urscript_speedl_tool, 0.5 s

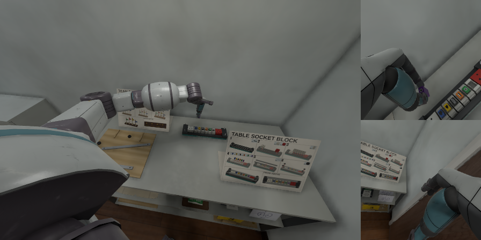R 466 143 -284, 0 100 0, 56 0 83, 119, tips 21 -14 152, 30 130 154, 6 130 154. L 133 556 640, 0 100 -1, -39 0 -92, 4, tips 21 -40 153, 24 -74 155, 9 -55 80. Base. Head 34 44. Camera 731, 0 70 72, 100 0 0

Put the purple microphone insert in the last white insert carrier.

speedl(in_tool([0.000, 0.000, 0.000, 0.00, 0.00, 0.00]), a=5) # right
rq_move(0) # right
set_thumb([0.000, 0.000, 0.000]) # right
set_index([0.000, 0.000, 0.000]) # right
set_middle([0.000, 0.000, 0.000]) # right
speedl(in_tool([0.207, 0.005, 0.105, 0.01, 0.01, -0.42]), a=5) # left
rq_move(255) # left
set_thumb([0.000, 0.000, 0.000]) # left
set_index([0.000, 0.000, 0.000]) # left
set_middle([0.000, 0.000, 0.000]) # left
set_base([0.000, 0.000, 0.000])
set_head([0.00, 0.00])
